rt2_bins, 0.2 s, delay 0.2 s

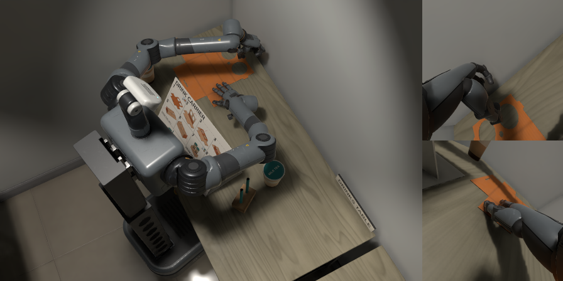R 516 112 -25, 0 11 -99, 12 99 11, 47, tips 70 88 86, 34 146 93, 6 157 96, -22 148 93. L 705 177 134, -10 3 -99, -94 33 11, 29, tips 17 -14 111, 27 -75 109, 6 -44 74, -13 -40 67. Base. Camera -148 -685 1792, 24 35 -90, 77 -64 -4

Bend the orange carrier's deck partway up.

0 128 128 128 128 128 128 133 129 128 129 128 128 128 128 128 128 128 128 128 133 131 105 128 130 121 187 128 127 128 128 129 128 128 128 128 128 128 128 128 128 128
